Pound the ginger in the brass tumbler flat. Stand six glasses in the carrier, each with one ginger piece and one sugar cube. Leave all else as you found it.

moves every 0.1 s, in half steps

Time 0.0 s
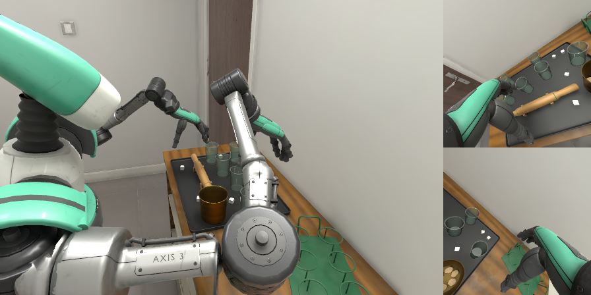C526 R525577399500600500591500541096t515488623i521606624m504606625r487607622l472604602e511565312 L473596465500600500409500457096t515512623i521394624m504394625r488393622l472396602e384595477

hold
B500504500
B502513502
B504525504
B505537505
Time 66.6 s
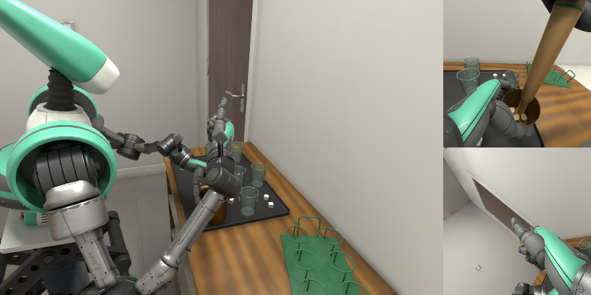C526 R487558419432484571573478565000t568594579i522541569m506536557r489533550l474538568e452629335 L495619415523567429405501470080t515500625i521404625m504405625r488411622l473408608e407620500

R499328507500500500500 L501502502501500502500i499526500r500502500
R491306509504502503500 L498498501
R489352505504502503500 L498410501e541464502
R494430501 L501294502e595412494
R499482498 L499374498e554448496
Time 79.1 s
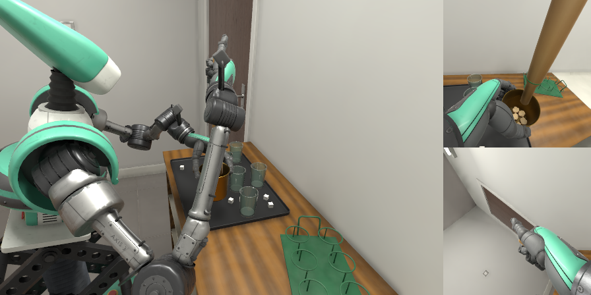C526 R486520421431482570573478565000t567595579i522541569m506536557r488533549l473537568e475605330 L496593416523567429405501470080t515501624i521405625m504406625r487411622l473408608e418610502

R500508500 L499636498e438556506
R499536503 L496668502e425570506
R499562503 L494578501e463532502
R497558499 L497514499
R499540498 L499506498
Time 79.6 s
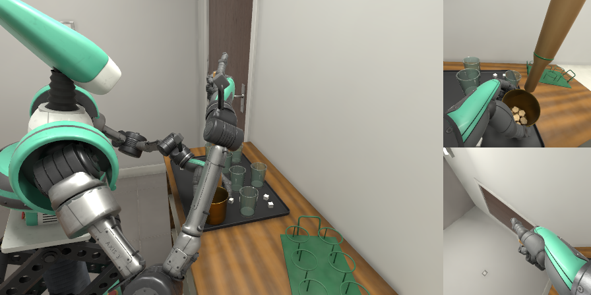C526 R486530421432481571573478565000t567595579i522541569m506536557r488533549l473537568e469613330 L495619416523567429405500470080t514501624i521405625m504406625r487411622l473408608e408618502

R497518499
Lt504464498i499525500
L498502501
hold
R496506502
R471544505
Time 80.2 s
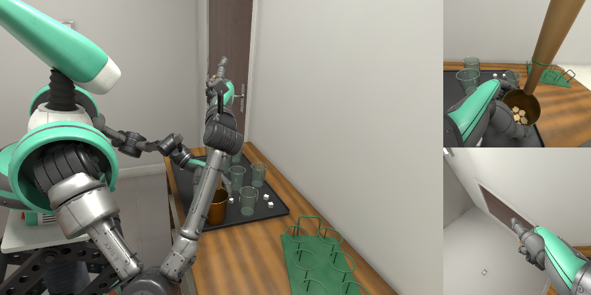C526 R485533421432481570573478565000t567595579i522541569m506536557r488533549l473537568e467615330 L495619415523567430405501470080t516501624i521405625m504406625r488411622l473408608e408618502

R448582508499500498500
R452596506499500498500
R470590503498500496500
R487586502500500500500
R496580500504498505500
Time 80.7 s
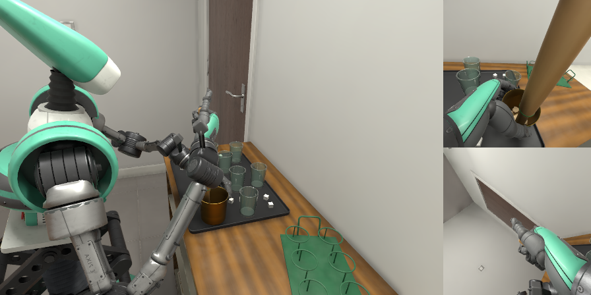C526 R477556422432481571573478564000t567595579i522541569m506536557r488533549l473537568e445630331 L495619416523567430405501470080t516501624i521405625m504406625r488411622l473408608e408618502

R498554501505498506500
R503528505502498508500
R518488509500500509500
R531448514498500505500
R544446527501500502500
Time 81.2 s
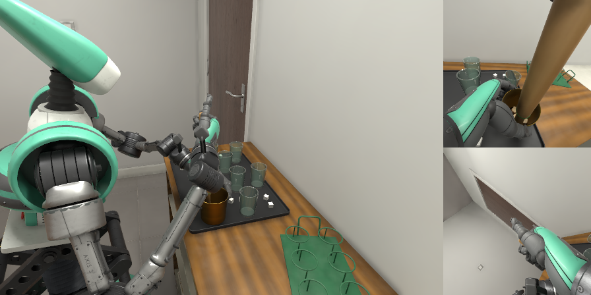C526 R478555423432483571573478565000t567595579i522541569m506536557r488533549l473537568e448629332 L495619416523567429405501470080t517501624i521405625m504406625r488411622l473408608e408619502

R550484538500500500500
R536538529502500504500
R515566513505500506500
R501556502507502510500
R498528501504500509500 Lt501464498m500510500
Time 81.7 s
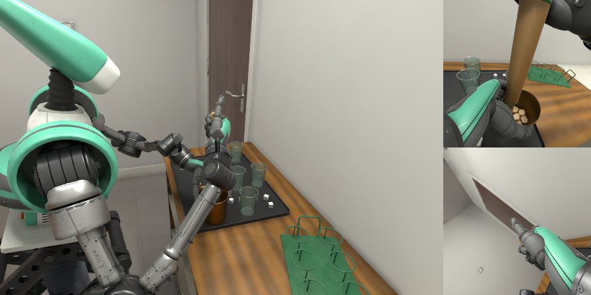C526 R484559428432481571573477564000t568594579i522541569m506536557r489533549l474537568e450630336 L495619416523567430405501470080t516500624i521405625m504406625r488411622l473408608e408618502

R501486493499500503500
R499452480496498500500e531474476 Li499527501m500511500r500504500
R491482473504500503500
R485546478508500507500 Li498525500r500501500
R488560490510500511500 Lr500499500
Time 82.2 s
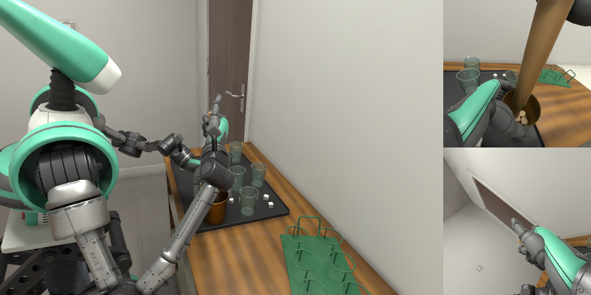C526 R483557425432483571573478565000t567595579i522541569m506536557r488533549l473537568e448630334 L495619416523567430405501470080t516501624i521405626m504407625r488412622l473408608e408618502

R500528500504500509500
R527486505498498505500 Li499527500r501505500
R546452504496498500500
R540484500501500502500
R523546502506500508500 Li499526500r500501500
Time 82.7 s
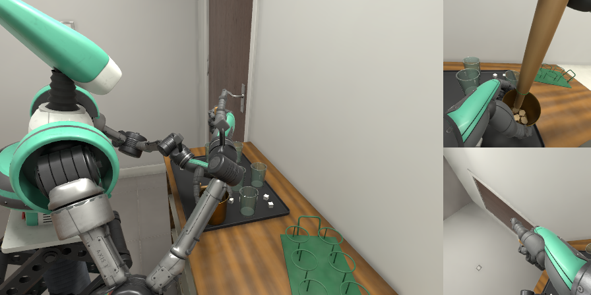C526 R487554424431484571572477565000t567595579i522541569m506536557r488533549l473537568e455627334 L495619416523567429405500470080t516501625i521405625m504406625r488412622l473408608e408618502

R510560502510500511500
R503528501506500508500
R509486491498500505500 Lr500504500
R510452480494500501500
R500484473501500502500
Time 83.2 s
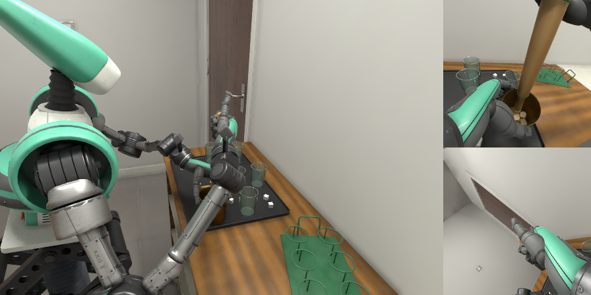C526 R489555422431483571573479565000t567595579i522541569m506536557r489533549l473537568e454627334 L495619416523567429405500470080t516500625i522405625m504406625r488411622l473408608e408618502

R489548478507500505500 Lr500502500
R492560488508500507500
R496530500504500507500
R496488500499500503500
R485454492496498500500e525476474 Lt500465497r500504500
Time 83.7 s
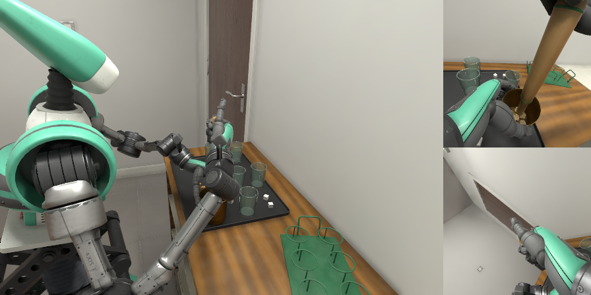C526 R486558419432483571573477565000t567594579i522541569m506536557r489533549l473537568e448629333 L495619415523567430405501470080t516500625i521404625m504406625r488411621l473408608e408618502

R473482486501498502500
R471542490505500506500 Lr500502500
R482556495508500512500 Lr501500500
R492532502507500510500
R507532505 Lr500504500
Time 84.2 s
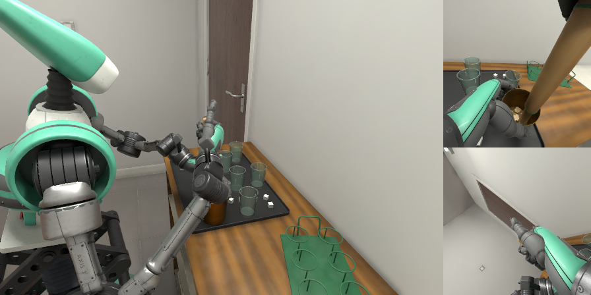C526 R480559416432481571573475564000t568594579i522541569m506536557r489533549l474537568e442631332 L495619416523567430405501469080t515500625i521404625m504406626r488410621l473408608e408618502

hold
hold
Lr501502500
R512516503505498515500
R516462506499498507500
